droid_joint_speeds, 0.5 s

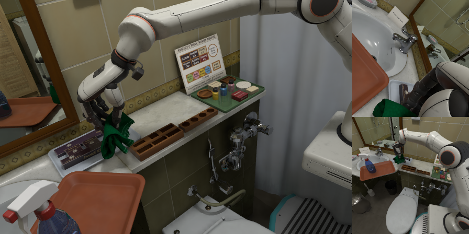R joints -47 36 63 -16 49 -17, 597 585 145, 9 -3 -100, 63 77 4, 10, tips 22 47 177, 32 80 179, 6 77 180, -18 70 172, -40 73 155. Torso joints 390. Base. Camera -34 878 577, 63 -55 -55, -71 -69 -12

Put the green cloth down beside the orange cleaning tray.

[-0.35, 0.47, -0.76, -0.55, 0.53, 0.75, 1.00, 0.000, 0.000, 0.000, 0.000, 0.000, 0.000, 0.000, 0.000, 0.000, 0.000, 0.000, 0.000, 0.000, 0.000, 0.000, 0.000, 0.000, 0.000, 0.000]
